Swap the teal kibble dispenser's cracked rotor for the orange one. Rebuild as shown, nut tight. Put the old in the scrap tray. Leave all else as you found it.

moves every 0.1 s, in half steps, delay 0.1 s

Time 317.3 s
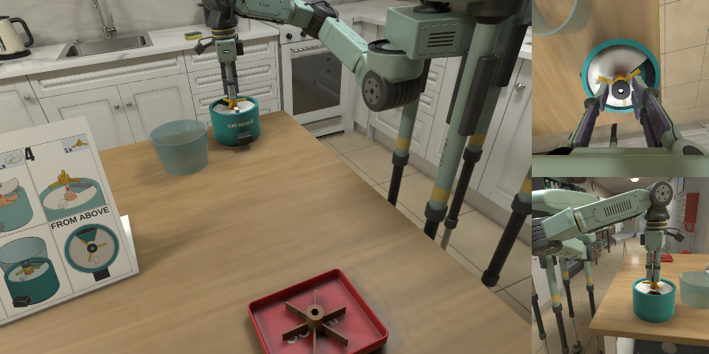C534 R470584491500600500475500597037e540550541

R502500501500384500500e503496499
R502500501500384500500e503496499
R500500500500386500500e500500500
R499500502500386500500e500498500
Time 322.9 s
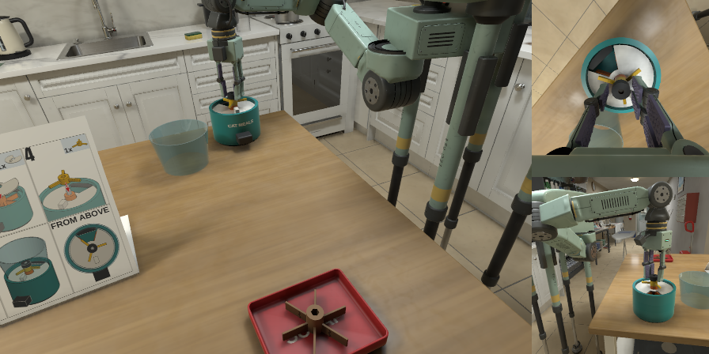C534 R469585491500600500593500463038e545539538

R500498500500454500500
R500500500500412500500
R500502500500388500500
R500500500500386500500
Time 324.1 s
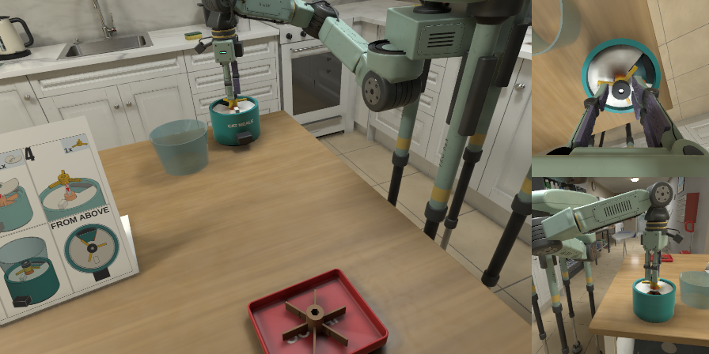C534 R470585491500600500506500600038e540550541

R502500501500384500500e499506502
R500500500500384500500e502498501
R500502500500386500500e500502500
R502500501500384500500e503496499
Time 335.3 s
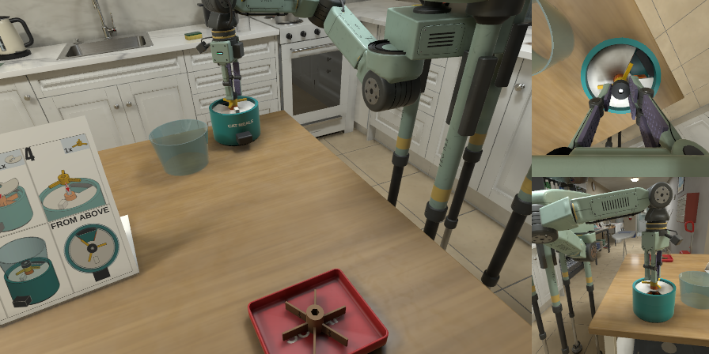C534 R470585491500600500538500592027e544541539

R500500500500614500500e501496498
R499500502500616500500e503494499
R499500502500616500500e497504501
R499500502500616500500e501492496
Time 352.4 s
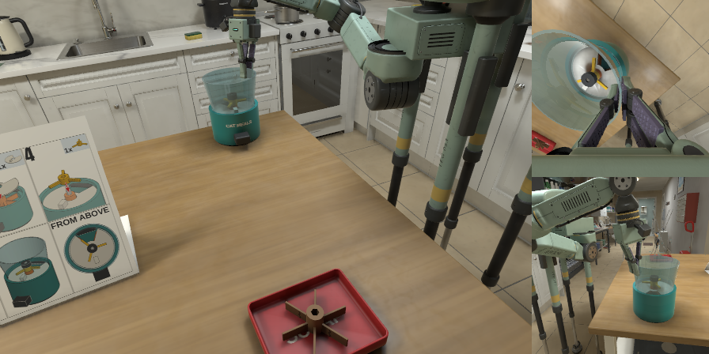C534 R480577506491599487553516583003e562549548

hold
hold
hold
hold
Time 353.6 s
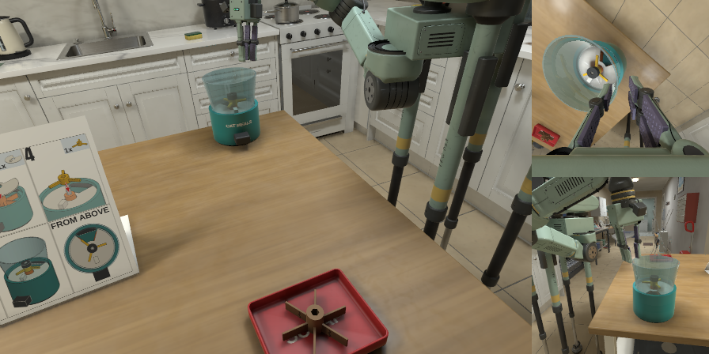C534 R482563510491599487553516583027e563544546

R541496566
R532506550
R518508529e527498501
R509506511
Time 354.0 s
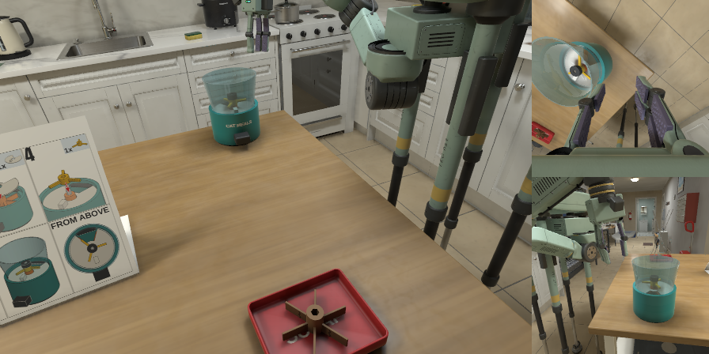C534 R490562522490599486553517583054e571546547

hold
hold
hold
hold
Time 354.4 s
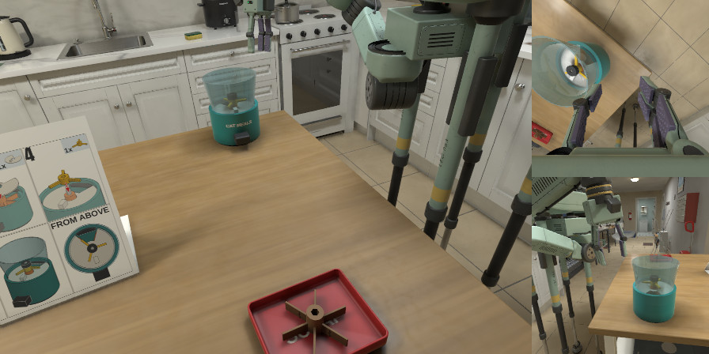C534 R490562523491599487553516583060e574545547

hold
hold
hold
hold
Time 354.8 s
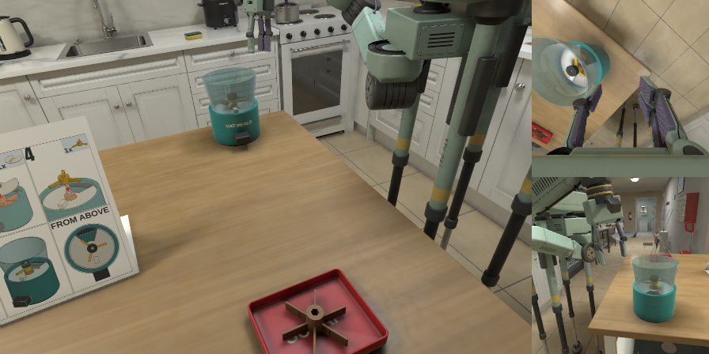C534 R490562523491599487553516583060e574545547

hold
hold
hold
hold
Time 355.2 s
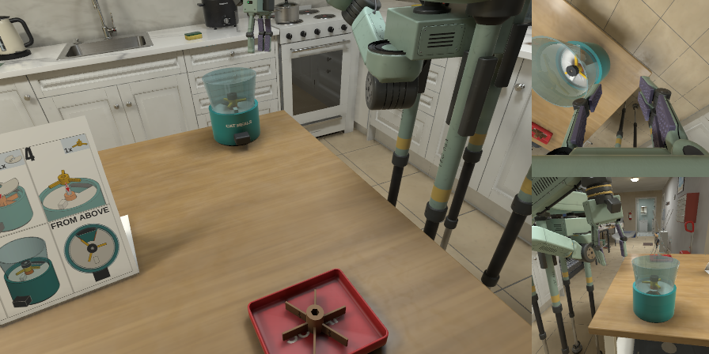C534 R490562523491599487553516583060e574545547

done
